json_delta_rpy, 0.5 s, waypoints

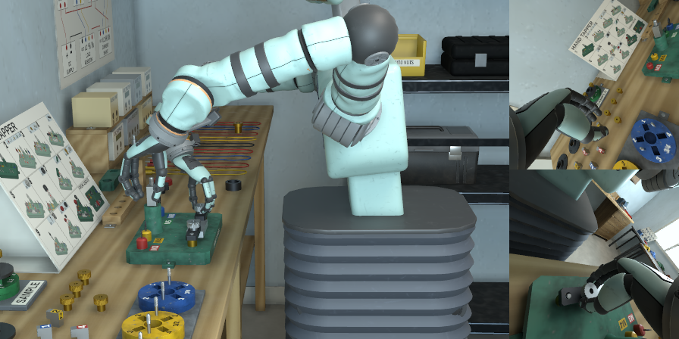R 360 36 65, 0 0 -100, -70 71 0, 25, tips 13 20 105, 20 57 105, 5 58 105. L 397 452 217, 0 0 -100, -94 34 0, 19, tips 13 -23 105, 20 -55 105, 5 -55 105. Base. Camera 133 1800 617, 6 -96 -26, -100 -6 -1

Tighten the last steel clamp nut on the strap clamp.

{"right": {"position": {"x": -0.1, "y": 0.1, "z": 0.0}, "grip": 0.07, "thumb": {"thumb_x": 1.7, "thumb_y": 20.3, "thumb_z": -6.1}, "index": {"index_x": -0.8, "index_y": -8.9, "index_z": -1.7}, "middle": {"middle_x": 0.0, "middle_y": -9.3, "middle_z": -3.0}}, "left": {"position": {"x": 0.0, "y": 0.1, "z": 0.0}, "rotation": {"roll": 0.1, "pitch": 0.0, "yaw": 0.0}, "thumb": {"thumb_x": 0.0, "thumb_y": 0.1, "thumb_z": 0.0}, "middle": {"middle_x": 0.0, "middle_y": -0.6, "middle_z": 0.0}}}
